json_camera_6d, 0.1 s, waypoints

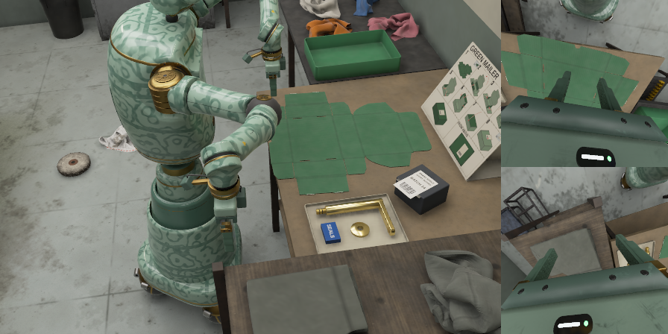R -49 141 1306, 6 75 66, -3 -66 75, 110. L 78 -272 1930, 6 77 64, -3 -64 77, 50. Base. Camera 1282, -6 -75 -66
{"right": {"position": [-0.049, 0.141, 1.306], "rotation": [-0.998, 0.061, 0.020, -0.026, -0.662, 0.749], "gripper": 0.110}, "left": {"position": [0.078, -0.272, 1.930], "rotation": [-0.998, 0.067, 0.019, -0.028, -0.637, 0.770], "gripper": 0.050}, "base": [0.000, 0.000, 0.000]}

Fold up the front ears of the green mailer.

{"right": {"position": [-0.050, 0.142, 1.306], "rotation": [-0.998, 0.062, 0.021, -0.025, -0.661, 0.750], "gripper": 0.110}, "left": {"position": [0.100, -0.292, 2.045], "rotation": [-0.998, 0.062, 0.020, -0.026, -0.662, 0.749], "gripper": 0.050}, "base": [0.000, 0.000, 0.000]}
